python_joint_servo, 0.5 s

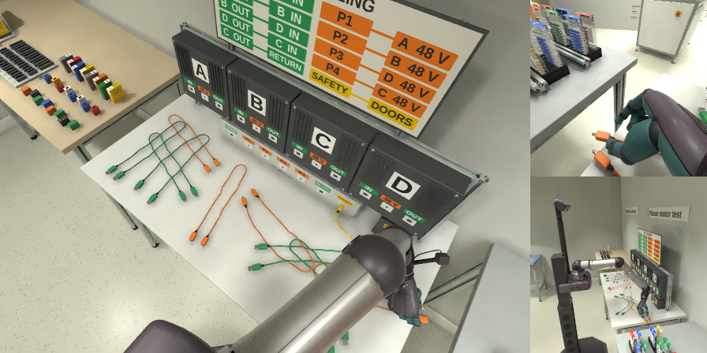R joints 15 85 3 53 128 -73 9, 564 -297 848, 19 -54 -82, -95 -33 0, 14, tips 15 26 124, 15 68 125, 6 43 74, -10 40 66, -21 39 60. Torso joints 826. Base. Camera 157 -41 1760, 46 32 -83, 60 -80 3
arm.servo_j([0.266, 1.484, 0.060, 0.928, 2.238, -1.270, 0.158])
arm.gripper.move(0.014)
arm.move_thumb(0.015, 0.026, 0.124)
arm.move_index(0.015, 0.068, 0.125)
arm.move_middle(0.006, 0.043, 0.074)
arm.move_ring(-0.010, 0.040, 0.066)
arm.move_little(-0.021, 0.039, 0.060)
torso.move(0.826)
base.move(0.000, 0.000, 0.000)

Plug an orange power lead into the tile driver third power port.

arm.servo_j([0.279, 1.584, 0.024, 0.828, 2.223, -1.225, 0.123])
